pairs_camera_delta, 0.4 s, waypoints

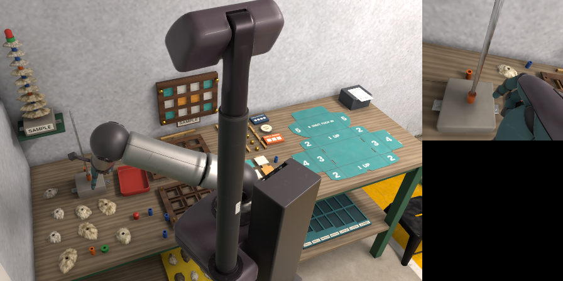R -447 143 1482, -33 73 60, -1 -64 77, 54, tips 15 -1 124, 15 92 126, 7 43 74, -10 40 66, -21 39 60. Base. Camera 1152, 1 -77 -64

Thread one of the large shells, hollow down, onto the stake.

position x=+29 y=+52 z=-26 rotation rx=+0.2 ry=+18.9 rz=+16.6 grip=-14 thumb thumb_x=+0 thumb_y=+11 thumb_z=-7 index index_x=+0 index_y=-9 index_z=-10 middle middle_x=+0 middle_y=+0 middle_z=+0 ring ring_x=+0 ring_y=+0 ring_z=+0 little little_x=+1 little_y=+0 little_z=-1
